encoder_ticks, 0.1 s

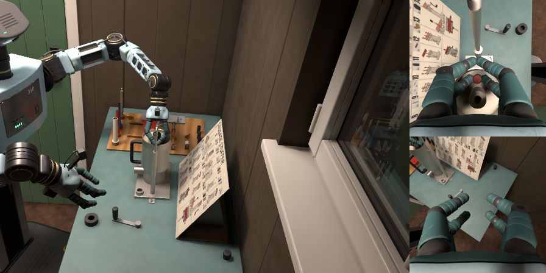R joints 83 74 -57 98 -70 75 -114, 534 -291 1147, 46 54 -71, 76 -64 0, 28, tips 19 -22 131, 19 22 131, -19 22 131, -19 -23 131. L joints 113 51 -114 94 -58 58 -130, 545 156 1016, 18 -48 -86, -95 -30 -3, 0, tips 19 4 131, 19 -9 131, -19 -15 131, -19 13 130. Torso joints 676. Base. Camera 918 -950 1870, -14 81 -57, 96 26 13
2997,2886,1396,3158,1254,2905,750,28,19,-22,131,19,22,131,-19,22,131,-19,-23,131,3338,2627,754,3113,1389,2710,569,0,19,4,131,19,-9,131,-19,-15,131,-19,13,130,676,0,0,2048

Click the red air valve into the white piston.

2998,2885,1396,3158,1253,2905,751,29,19,-22,131,19,22,131,-19,23,131,-19,-23,131,3340,2626,755,3111,1390,2715,570,0,19,2,130,19,-4,129,-19,2,124,-19,-4,123,676,0,0,2048
